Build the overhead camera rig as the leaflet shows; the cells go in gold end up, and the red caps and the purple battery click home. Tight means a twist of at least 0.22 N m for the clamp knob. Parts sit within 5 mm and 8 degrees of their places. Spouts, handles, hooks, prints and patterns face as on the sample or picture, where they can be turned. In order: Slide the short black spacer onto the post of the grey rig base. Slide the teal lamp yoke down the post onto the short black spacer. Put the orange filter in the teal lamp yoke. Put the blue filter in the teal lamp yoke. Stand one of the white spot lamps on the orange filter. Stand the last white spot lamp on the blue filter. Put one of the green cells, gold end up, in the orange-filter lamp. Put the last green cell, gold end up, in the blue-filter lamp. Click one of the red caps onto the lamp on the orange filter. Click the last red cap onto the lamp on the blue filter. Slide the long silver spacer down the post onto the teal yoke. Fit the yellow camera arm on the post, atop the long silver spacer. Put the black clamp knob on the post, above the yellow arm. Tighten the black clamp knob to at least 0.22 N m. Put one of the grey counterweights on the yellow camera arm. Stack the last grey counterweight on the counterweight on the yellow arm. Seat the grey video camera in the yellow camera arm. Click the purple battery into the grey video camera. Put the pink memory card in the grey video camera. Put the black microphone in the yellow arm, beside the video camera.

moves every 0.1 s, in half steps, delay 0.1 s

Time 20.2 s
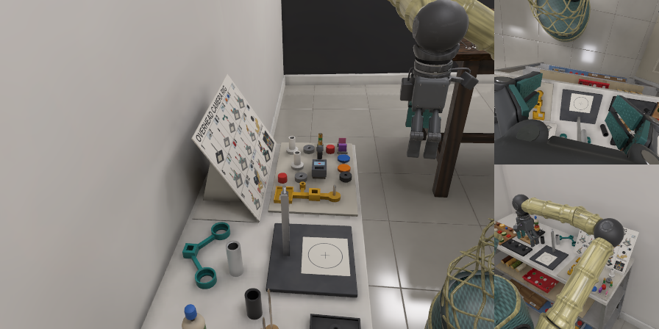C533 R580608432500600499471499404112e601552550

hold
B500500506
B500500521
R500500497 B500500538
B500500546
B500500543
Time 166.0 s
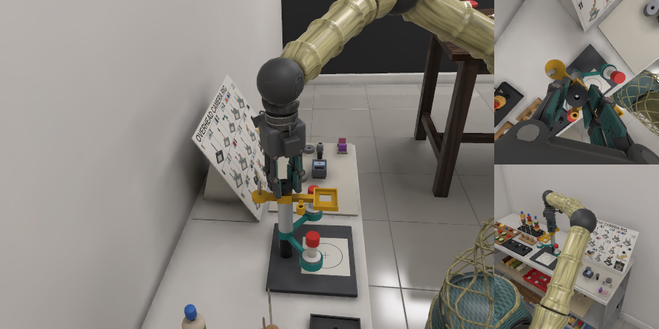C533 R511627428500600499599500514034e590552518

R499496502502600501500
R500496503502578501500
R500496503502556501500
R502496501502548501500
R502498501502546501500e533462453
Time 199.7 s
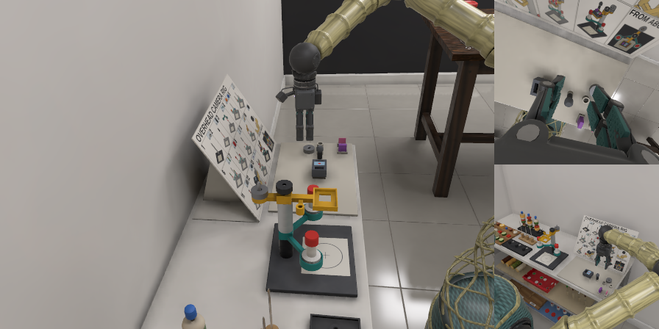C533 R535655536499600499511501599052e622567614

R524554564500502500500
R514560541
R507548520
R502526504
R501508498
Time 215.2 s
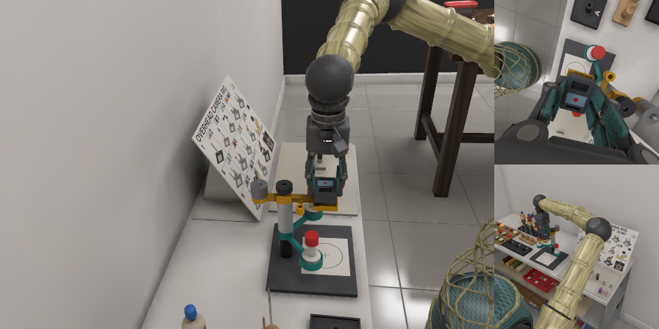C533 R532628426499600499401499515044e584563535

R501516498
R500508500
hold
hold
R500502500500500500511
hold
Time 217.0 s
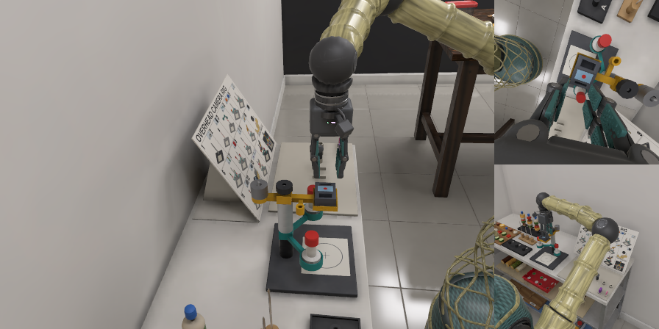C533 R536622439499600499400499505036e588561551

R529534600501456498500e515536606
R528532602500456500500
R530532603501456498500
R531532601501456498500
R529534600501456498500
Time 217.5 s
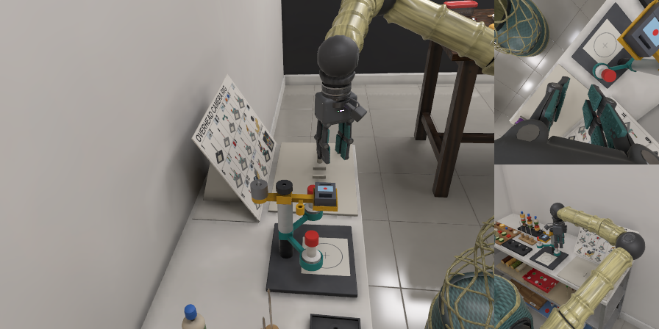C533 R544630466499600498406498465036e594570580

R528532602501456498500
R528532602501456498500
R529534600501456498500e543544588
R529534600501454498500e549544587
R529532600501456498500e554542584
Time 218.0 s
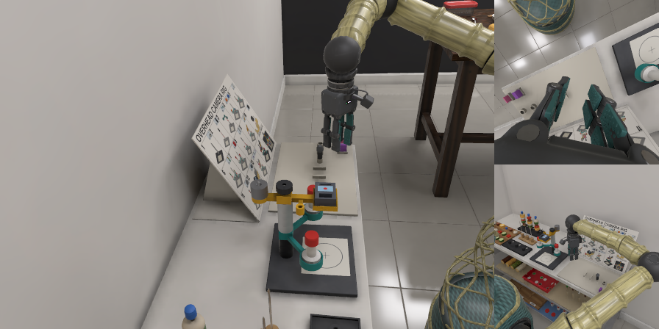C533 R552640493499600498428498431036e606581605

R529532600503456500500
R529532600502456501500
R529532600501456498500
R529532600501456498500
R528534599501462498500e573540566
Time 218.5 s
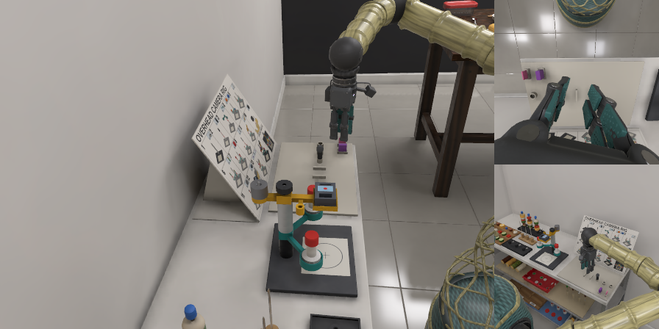C533 R560648521499600499462498407036e625591626

R527538593503468500500e573544563
R520550573502480501500
R514558548500490500500
R507546520501496498500
R502528504
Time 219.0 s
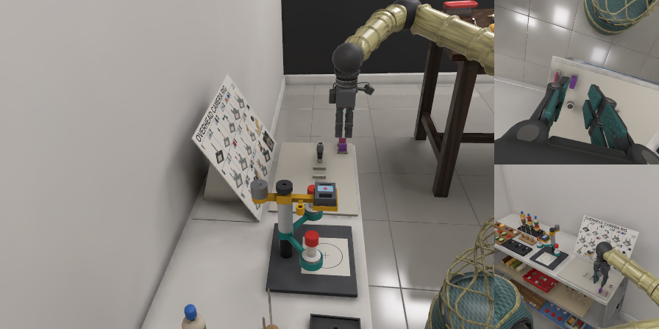C533 R566661540499600499482498402036e638600637

hold
R500502500
hold
R500500500
hold
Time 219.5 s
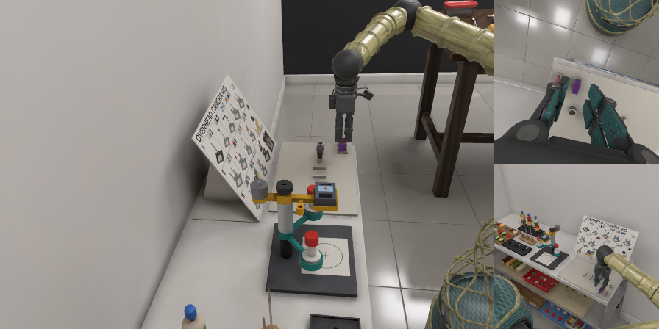C533 R566663541500600499482499402036e638600637

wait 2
R501508498500500500490
R501520498
R500532500500498500500
R500536500
R500528500
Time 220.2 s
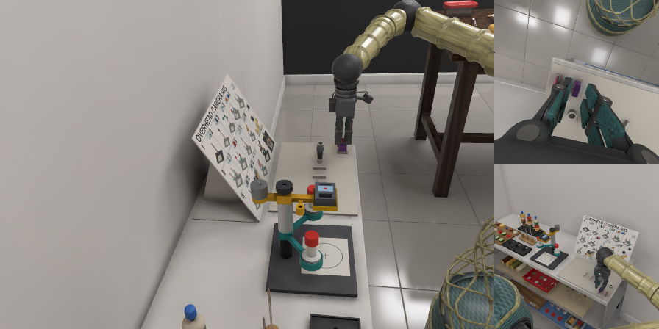C533 R566669541500600499483499401026e638603637

R500514500
R501506498
hold
hold
R500498500500500500474
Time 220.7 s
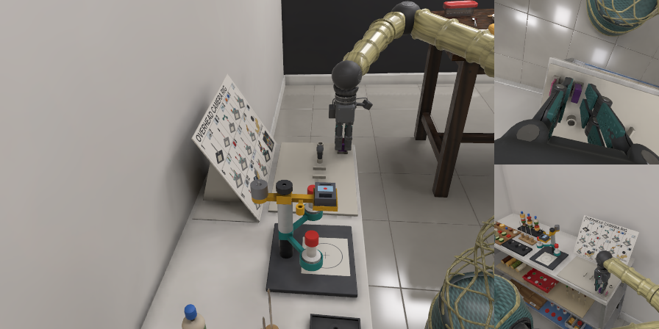C533 R566672541500600499483499401026e638603637

hold
hold
hold
hold
hold
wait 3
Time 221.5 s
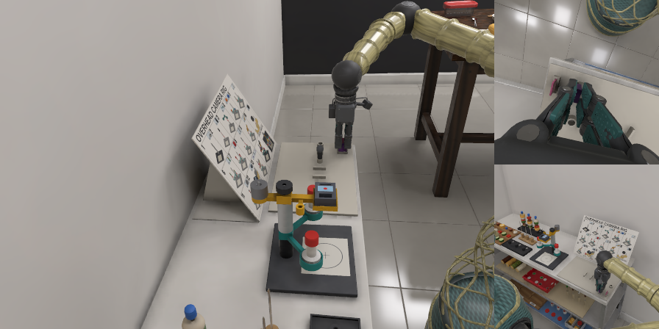C533 R566672541500600499483499401012e638603637

hold
R501486498
R500470497
R495446486e492482491
R490430470e479476484
R484434442
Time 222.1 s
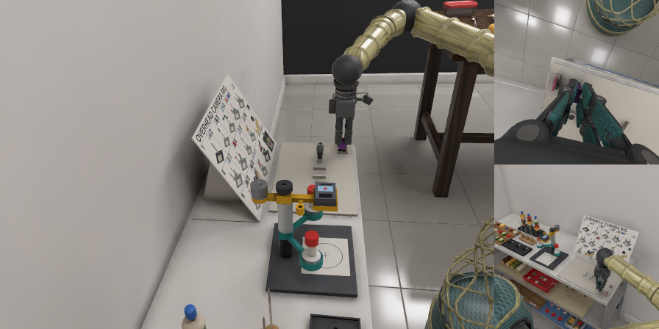C533 R565663539499600499483499401012e636600635

R478444420
R474454405
R474458402
R473458404e428470430
R473460404e432476431
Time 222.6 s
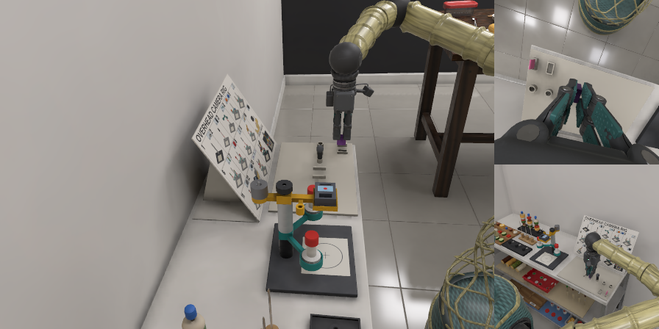C533 R559650517500600500483500401012e617589619

R473460404
R474460402499500502500
R474458402
R474458402
R473460404e450474417
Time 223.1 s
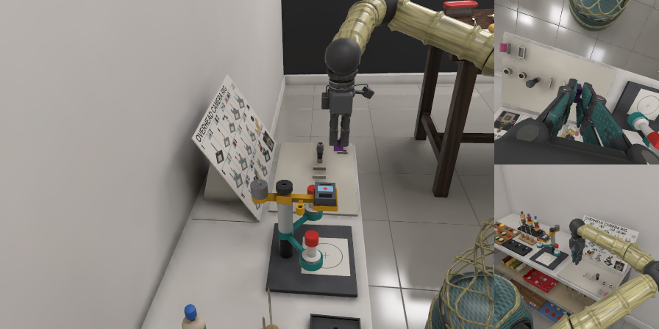C533 R551639491500600499483499401012e601581598

R473460404e454476415
R473460404500498503500e458476413
R474458405
R475458403
R474460402
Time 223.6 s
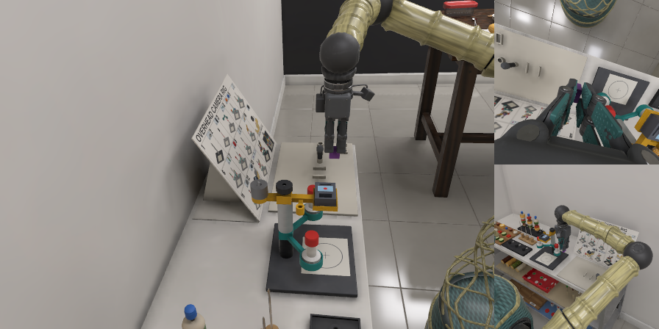C533 R544628465499600500484500401012e589574573

R473460404
R474460405
R474460405
R474460405
R475464408
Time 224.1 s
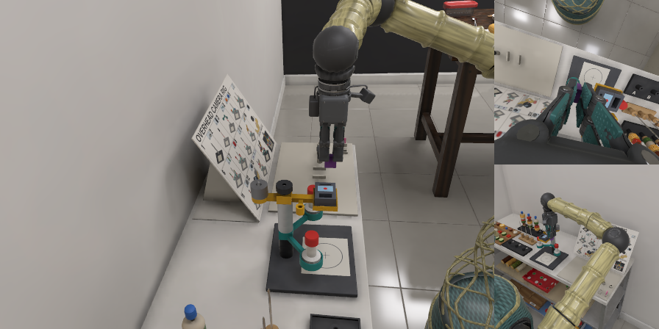C533 R537617439499600500484500401012e583568547

R477474415
R484500435
R488524456
R493530480
R498524496
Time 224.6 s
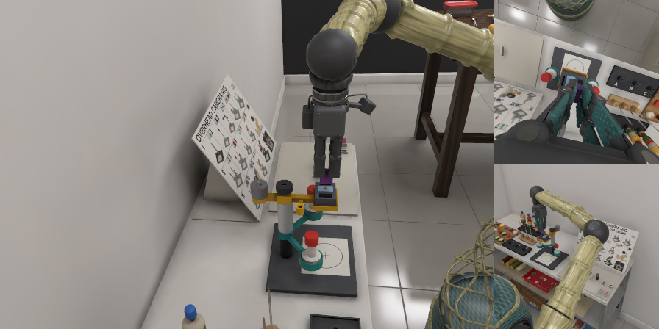C533 R532616421499600500484500401011e581569531

hold
R502502501
hold
hold
R500500500
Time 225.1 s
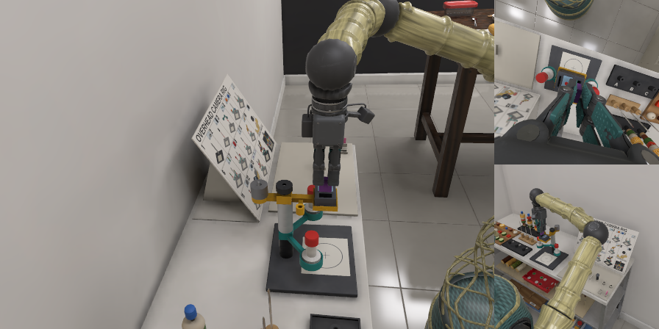C533 R532618421499600499484499401011e581570531

hold
hold
R500508500500498500500
R503516500
R502522501
R500522500
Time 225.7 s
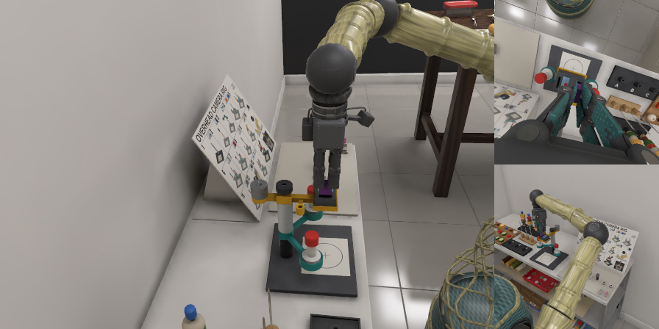C533 R532621421499600499485499401011e580571532

R500518500
R500514500
R500510500
hold
hold
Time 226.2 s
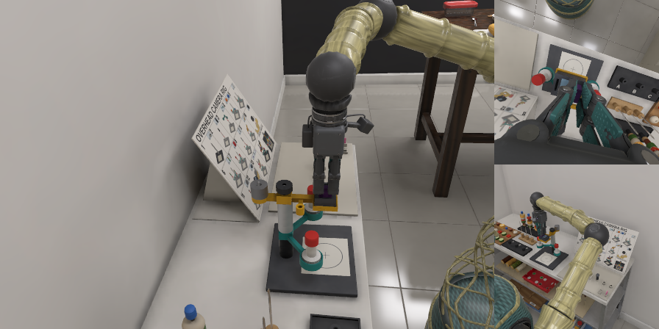C533 R532624421499600499485499401011e580573532

hold
R500508500
R500514500
R500520500
R500528500
R500532500
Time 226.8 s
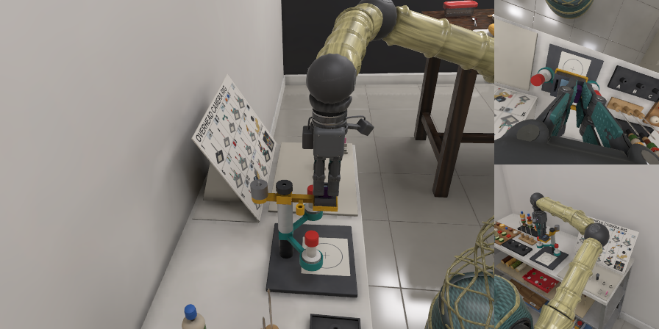C533 R532625421498600499485499401011e579573532

R500528500
hold
R500528500
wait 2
R500518500
R500510500
R500502500
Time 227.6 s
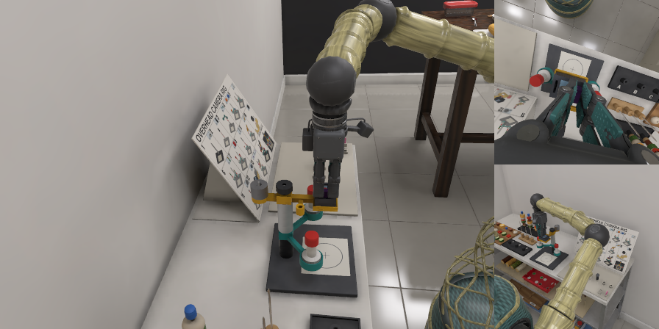C533 R532626421498600499485499401011e579574532

R500498500500498500512
hold
hold
hold
hold
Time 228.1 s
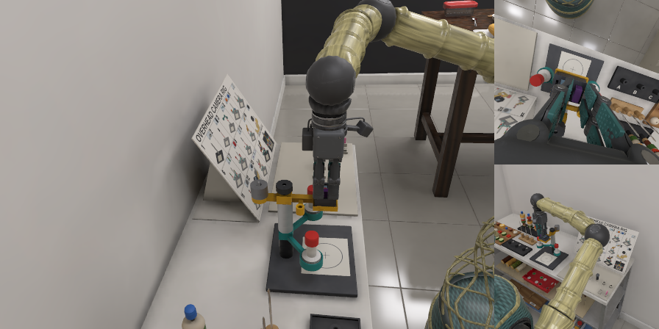C533 R532625422499600499486499401024e579574533

R500498500
hold
hold
hold
R500486500
R500470503500500500513
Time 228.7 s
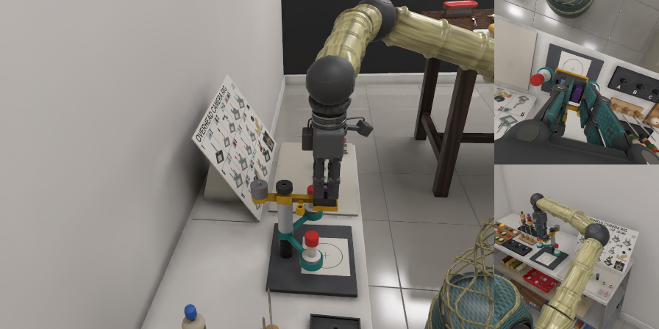C533 R531625422499600499486499401024e580573532

R506458515
R510460533
R516484562
R522512584
R526530598
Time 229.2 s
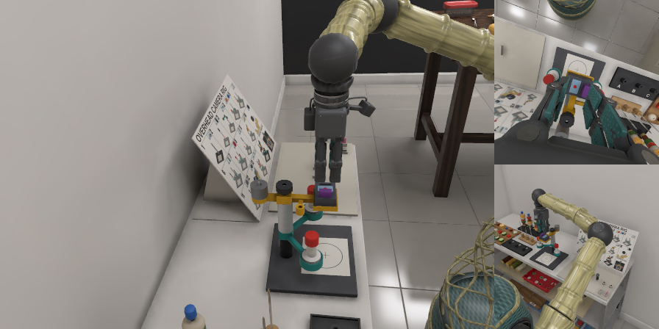C533 R534618431498600499486499401037e582570545

R527534601501502498500
R527534601
R527536601
R528536602e527528601
R528536602
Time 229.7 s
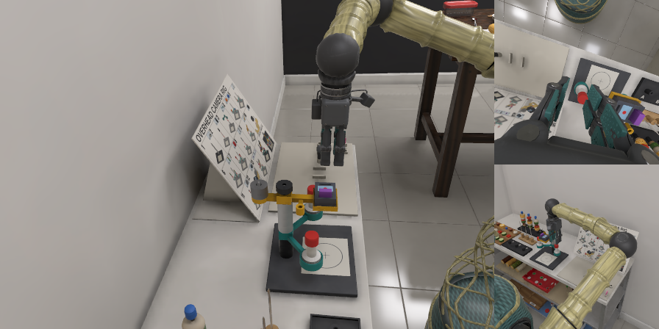C533 R542627458498600499485499401037e589575572

R527536601
R527534601501502498500
R528536599
R528536599
R527536601
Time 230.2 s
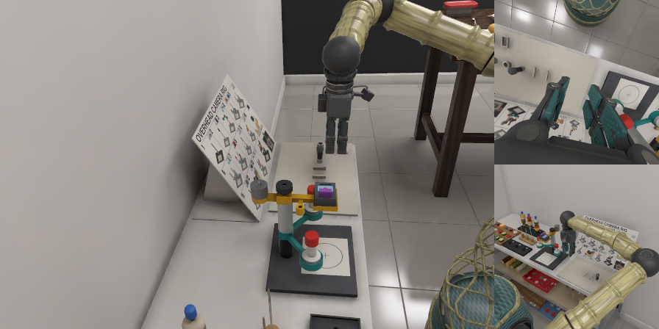C533 R549637485498600499484499401037e601581597

R527534601e554534584
R528534599
R528536599
R528534599501502498500
R528534599
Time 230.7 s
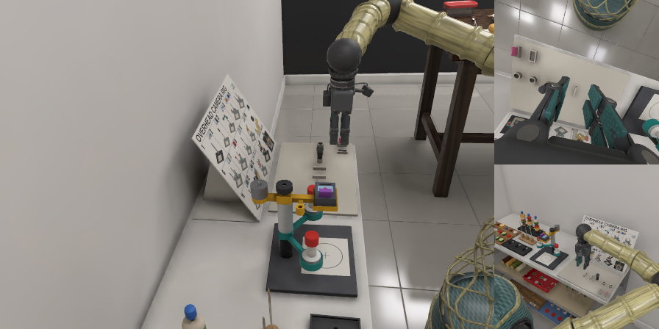C533 R557646512498600499484499401037e618589619

R527536601e574534568
R527536601e576538565
R527536601e582536564
R526534598501500498500e580532556
R526536582
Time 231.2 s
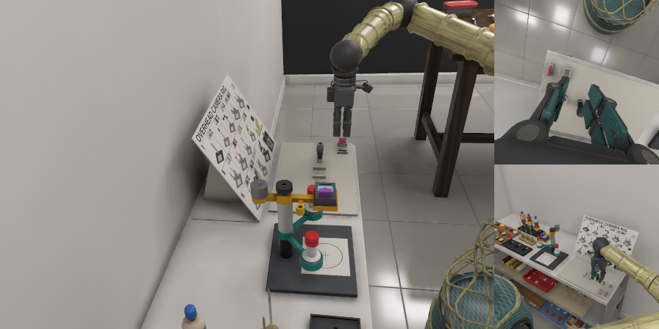C533 R564656539499600499483499401037e639598637

R519536565
R511528536
R503522512
hold
hold
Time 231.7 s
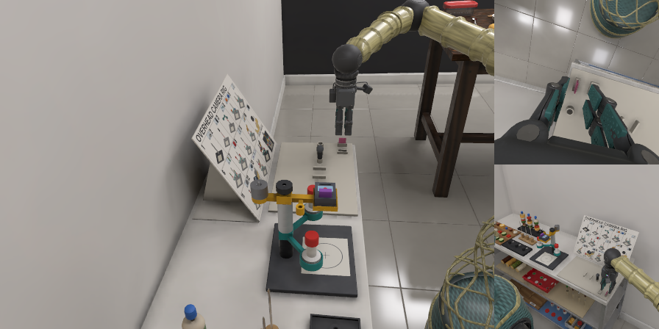C533 R567664551499600499483499401037e647602641

R501498498
hold
hold
hold
R500508500500500500481
R500518500
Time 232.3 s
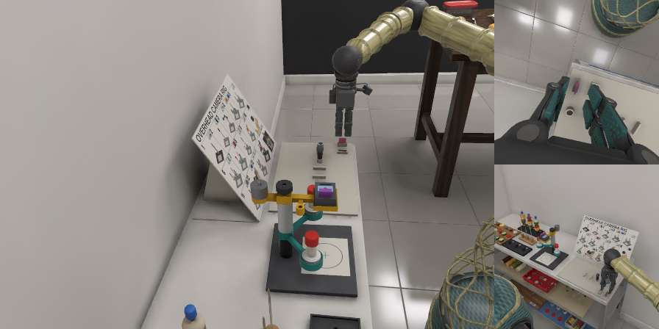C533 R568664551499600499483499401036e647602641

R500530500
R500536500
R502528501
R500516500
hold
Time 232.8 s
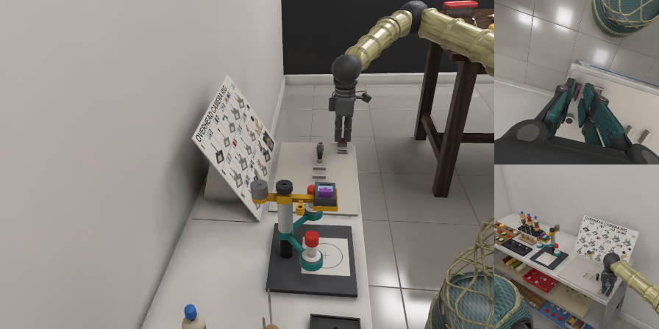C533 R568671551500600499483499401018e647605641

hold
R501498498500500500483
hold
hold
hold
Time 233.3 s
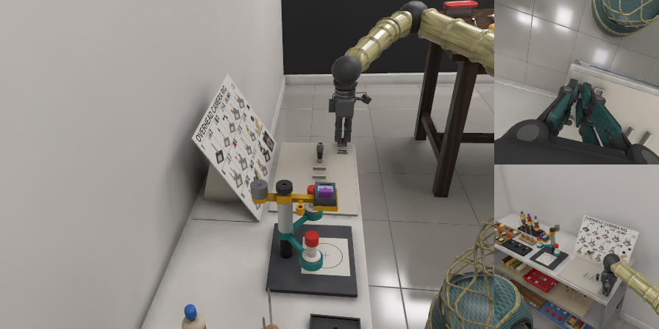C533 R568672551500600499483499401003e647605641

hold
hold
R500486500
R500468497
R495442484e489482492
R491428463e472478484
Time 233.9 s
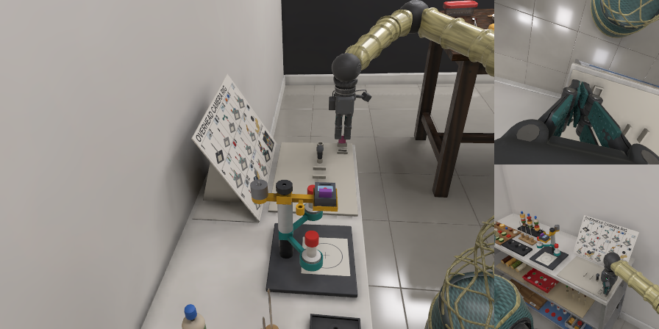C533 R567667551499600499483499401003e646602641

R482434434e444466465
R475448411e423460449
R472458398e416464442
R470462397e417468437
R470462397499498502500e421468435
